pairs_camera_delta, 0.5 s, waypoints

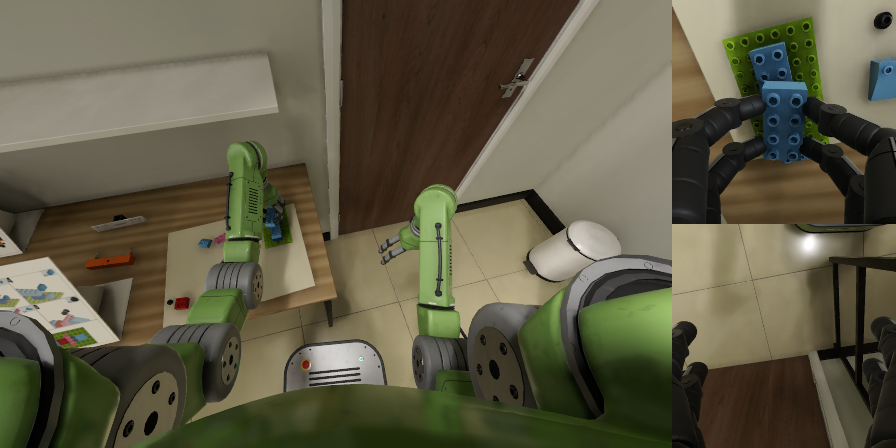R 214 90 740, 0 52 85, -100 8 -5, 126, tips 18 -74 147, 18 74 147, -18 74 147, -18 -74 147. L -220 -30 822, 0 53 85, -100 2 -1, 25, tips 18 20 145, 18 -21 146, -18 -21 146, -18 20 146. Base. Camera 782, 0 -52 -86

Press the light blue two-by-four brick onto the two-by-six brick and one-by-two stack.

R: position x=+0 y=+0 z=+0 | L: position x=-8 y=-27 z=+29 rotation rx=+0.9 ry=-7.5 rz=-12.5 grip=-15 thumb thumb_x=+0 thumb_y=-30 thumb_z=-16 index index_x=+0 index_y=+43 index_z=-26 middle middle_x=+0 middle_y=+44 middle_z=-26 ring ring_x=+0 ring_y=-44 ring_z=-27
